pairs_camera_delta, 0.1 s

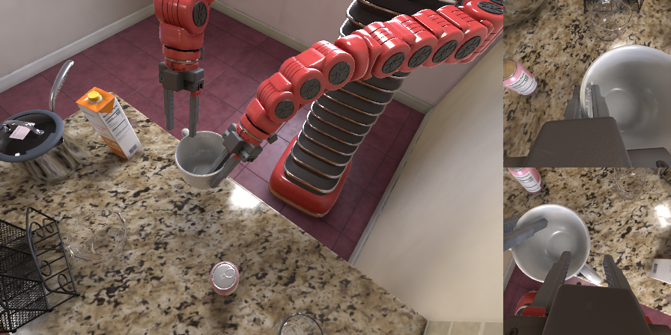R -161 -91 576, -16 81 57, -94 -30 16, 46. L -91 28 585, -61 69 39, -61 -72 34, 11. Camera 1623, 6 -51 -86

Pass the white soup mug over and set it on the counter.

R: position x=-1 y=+5 z=+4 | L: position x=+0 y=-2 z=-1 rotation rx=+0.4 ry=-0.3 rz=+0.2 grip=-11
